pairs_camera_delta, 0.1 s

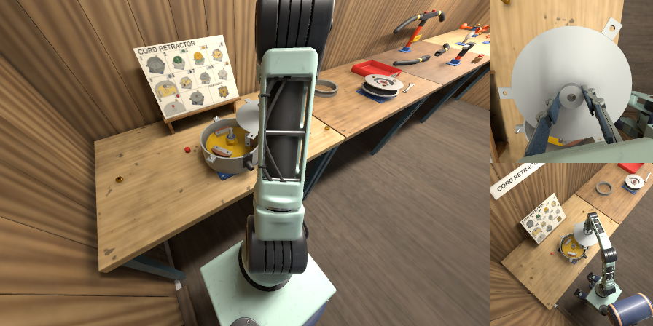R 98 -228 710, 1 63 77, 74 51 -43, 49. Base. Camera 1461, 0 -64 -77

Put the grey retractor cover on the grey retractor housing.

position x=-50 y=+14 z=-17 rotation rx=+0.0 ry=+0.3 rz=+1.0 grip=-12
